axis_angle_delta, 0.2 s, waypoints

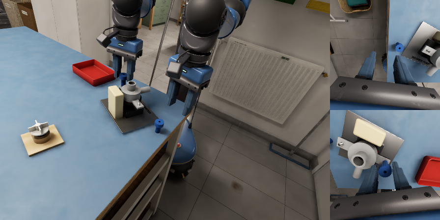R 558 -30 113, 0 0 -100, 11 -99 0, 35. L 630 192 138, 0 0 -100, -28 -96 0, 42. Base. Camera 1025 275 418, -76 -23 -61, -41 90 17

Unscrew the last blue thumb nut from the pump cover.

right position: 0.0 -0.1 -0.1; rotation: 0.00 0.00 -1.00 41.9; gripper: 3.6
left position: 0.0 0.0 0.0; rotation: 0.05 -0.09 -0.99 0.5
base: 0.0 0.0 0.0
